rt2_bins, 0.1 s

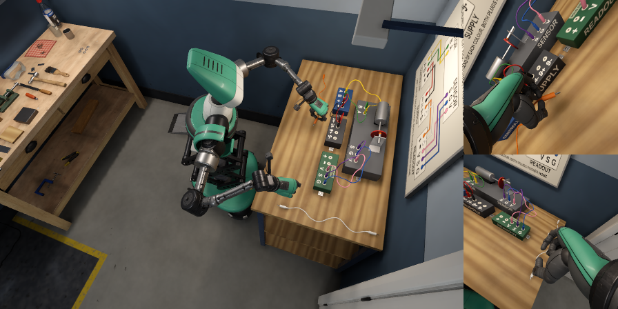R 419 -391 231, 0 35 -94, 100 -8 -3, 9, tips 18 30 107, 18 64 108, 6 44 74, -10 40 66, -22 39 60. L 581 80 77, 6 12 -99, -87 48 1, 0, tips 18 -36 106, 19 -56 108, 7 -45 63, -10 -43 56, -22 -42 51. Base. Camera 367 -881 1347, -16 48 -86, 99 12 -11

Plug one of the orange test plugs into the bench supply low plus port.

0 128 128 128 128 128 128 230 128 128 128 128 128 128 128 128 128 128 128 128 128 128 128 131 126 130 138 122 120 254 128 128 128 128 128 128 128 128 128 128 128 128 128 128 128 128 128 128
